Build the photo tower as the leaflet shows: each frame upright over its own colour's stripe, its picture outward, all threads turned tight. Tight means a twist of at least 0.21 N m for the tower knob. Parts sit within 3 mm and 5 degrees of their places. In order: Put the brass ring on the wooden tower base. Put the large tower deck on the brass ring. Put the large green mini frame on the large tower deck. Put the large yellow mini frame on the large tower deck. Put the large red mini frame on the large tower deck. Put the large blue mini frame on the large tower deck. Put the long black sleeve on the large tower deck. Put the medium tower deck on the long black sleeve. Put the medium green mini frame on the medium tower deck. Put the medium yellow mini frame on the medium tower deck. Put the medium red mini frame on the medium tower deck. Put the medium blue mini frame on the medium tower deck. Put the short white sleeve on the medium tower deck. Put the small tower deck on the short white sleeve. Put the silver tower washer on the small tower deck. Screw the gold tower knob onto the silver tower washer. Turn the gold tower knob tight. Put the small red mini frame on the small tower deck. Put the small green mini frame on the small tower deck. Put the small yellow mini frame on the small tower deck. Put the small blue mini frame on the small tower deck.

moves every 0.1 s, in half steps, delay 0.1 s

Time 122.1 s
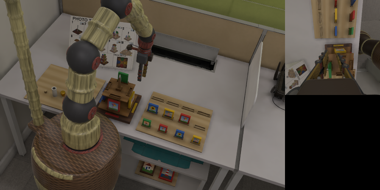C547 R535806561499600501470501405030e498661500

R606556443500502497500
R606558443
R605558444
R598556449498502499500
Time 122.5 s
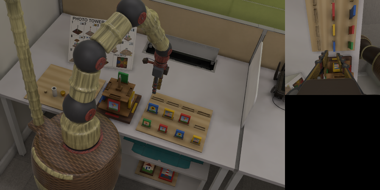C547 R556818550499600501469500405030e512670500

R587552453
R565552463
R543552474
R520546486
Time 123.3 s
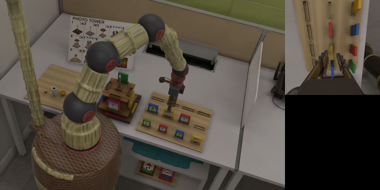C547 R574836541499600500468500405030e526682501

hold
hold
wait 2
R497496500
hold
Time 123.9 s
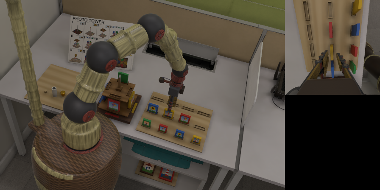C547 R574836541500600500468500405030e526682501

R496496499
hold
hold
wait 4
R500520503
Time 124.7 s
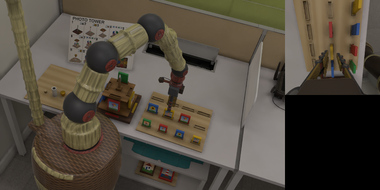C547 R574836541500600500468500405030e525682501

R503542505
R502556504
R502550501501500498500
R497540497
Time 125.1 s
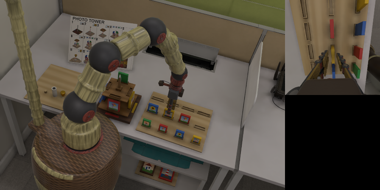C547 R574846542499600500468500405030e529690504

R497526497
R498510499
R498502499
hold
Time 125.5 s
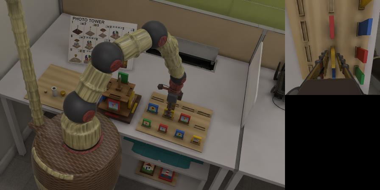C547 R574850542500600500468500405030e530692505

R498498499500500500470
hold
hold
hold
hold
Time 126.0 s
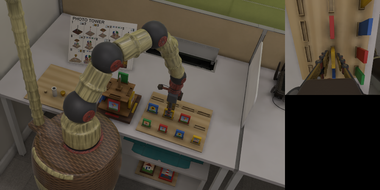C547 R574850542500600500468500405022e530692505

hold
hold
hold
hold
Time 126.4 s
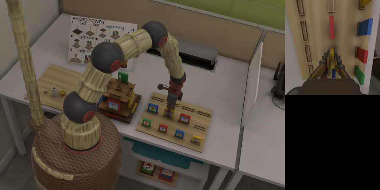C547 R574850542500600500468500405011e530692505

hold
R498474499
R496448499
R492412501501496498500
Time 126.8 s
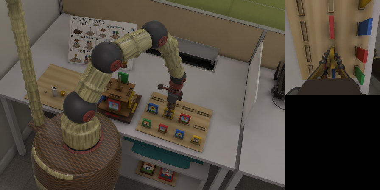C547 R574847542500600500468500405011e528689504

R482392503498488499500
R464380509497472500500
R442386513499456502500
R424412519499440502500
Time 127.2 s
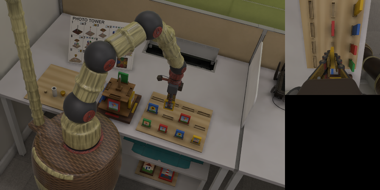C547 R569827543501600500480500402011e518673499

R411440522497432503500
R408458522497428503500
R408462522499426502500
R408462519499426502500
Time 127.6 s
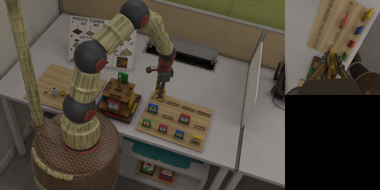C547 R552815548501600500527499404011e505664497

R407460521499428502500
R408460522500428503500
R409462520500428503500
R414468519499432502500
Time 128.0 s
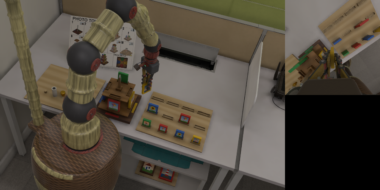C547 R534807553502600500570499429011e493657495

R422476518499438502500
R436492514499446502500
R450508510500456503500
R466522506500472503500
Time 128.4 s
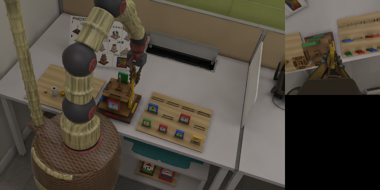C547 R519804556502600499593498463011e486655496

R483528501500486503500
R496518499
hold
R500496497
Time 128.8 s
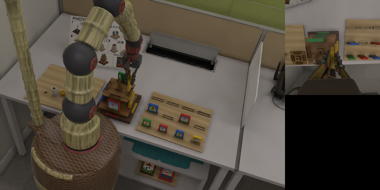C547 R516809557501600499596499472011e487657498

hold
hold
hold
hold
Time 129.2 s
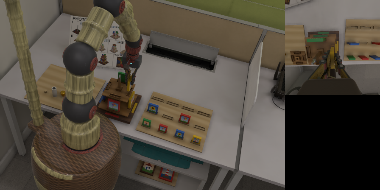C547 R515809557501600500596499472011e487657498

R504498495
hold
hold
hold
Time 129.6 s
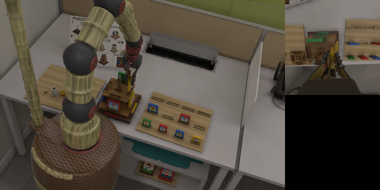C547 R516809557501600500596499472011e487657498

hold
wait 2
R501508498499500502500
R503520497498500506500
R503524497
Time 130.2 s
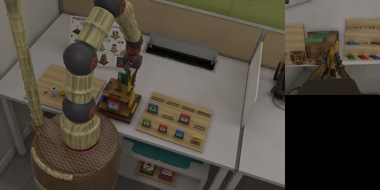C547 R516811557499600498596500472011e488659500

R503518497
R500514497
R498512496
R498512496
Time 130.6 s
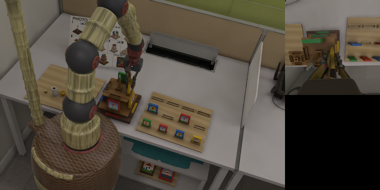C547 R516815557498600498596501472011e490661502

R500512497
hold
hold
hold
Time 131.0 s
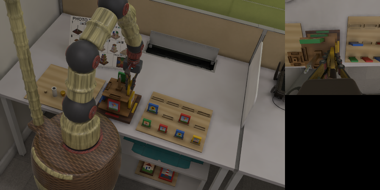C547 R516817557498600498596501472011e490662503

hold
hold
R501498496500500500511
hold
hold
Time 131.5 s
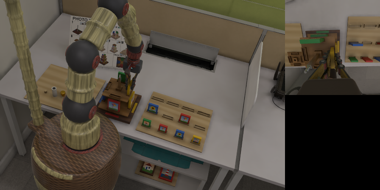C547 R516817557499600498596501472011e490662503

R501496498
hold
hold
hold
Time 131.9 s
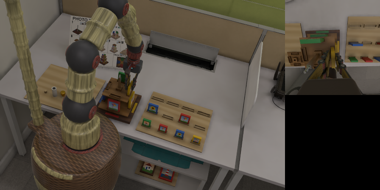C547 R516817557499600498596501472022e490662503

hold
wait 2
R500474497
R501448496500500500508
R508414496500496500500
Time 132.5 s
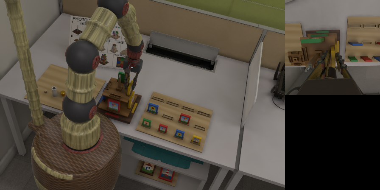C547 R516813557499600498596501472022e489660501

R522402490499488502500
R564426480500466500500
R605472468500446500500
R627518464500434503500
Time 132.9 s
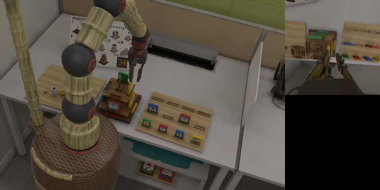C547 R527799553499600499600501492029e490654493

R630540463502430501500
R626552462501430498500
R624552461501432498500
R623552460501432498500
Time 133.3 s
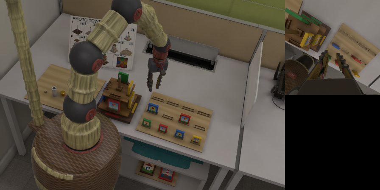C547 R553809547498600499592502539030e506662495

R623554460501432498500
R623554463503432497500
R623554463503432497500
R616550465503436497500
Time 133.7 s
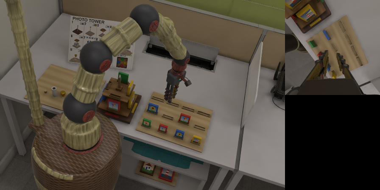C547 R578820539499600499564501577030e523673496

R604550467501444498500
R579550475501456498500
R554552483501468498500
R527548489501482496500
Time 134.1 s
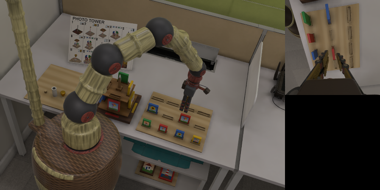C547 R595830534498600500537501593030e535684495

R511538493501492496500
R501520498
R500506500
hold
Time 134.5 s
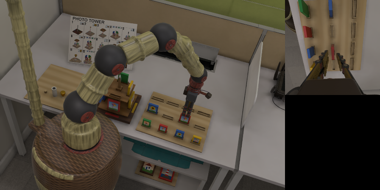C547 R597836534500600500533500594030e537688496

R497498497500500500500
hold
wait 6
R494494500
hold
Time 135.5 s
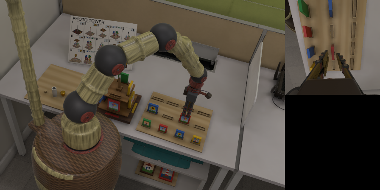C547 R596836533500600500533500594030e537688496

hold
hold
R496520502500498500500
R496542502
